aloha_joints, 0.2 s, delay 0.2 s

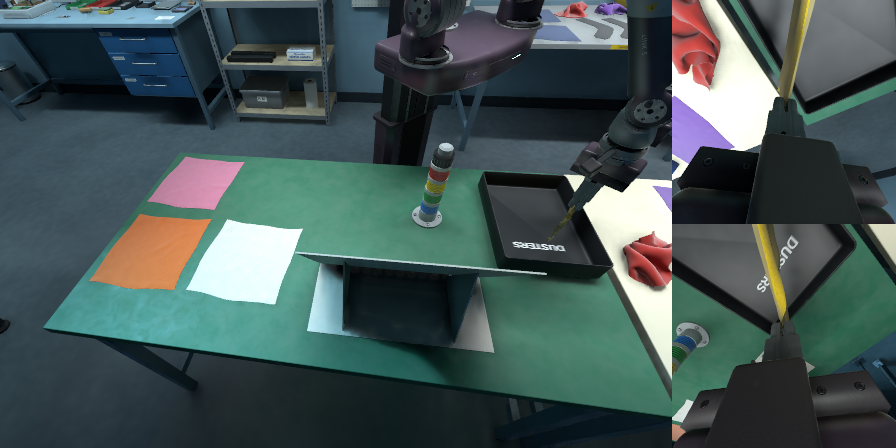R joints -7 49 12 87 -1 31 -89, 509 -136 1016, 1 0 -100, 99 11 1, 2. L joints -16 41 27 80 -1 31 -67, 485 72 1013, 1 0 -100, -99 -11 -1, 2. Torso joints 882. Base. Camera 598 -818 1503, -55 35 -76, 57 82 -4
[-0.273, 0.719, 0.477, 1.396, -0.012, 0.539, -1.174, 0.02, -0.122, 0.860, 0.217, 1.512, -0.011, 0.543, -1.549, 0.02, 0.882, 0.000, 0.000, 0.000]

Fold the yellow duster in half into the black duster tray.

[-0.254, 0.638, 0.538, 1.506, -0.005, 0.455, -0.971, 0.00, -0.173, 0.918, 0.189, 1.428, -0.005, 0.595, -1.729, 0.01, 0.882, 0.000, 0.000, 0.000]
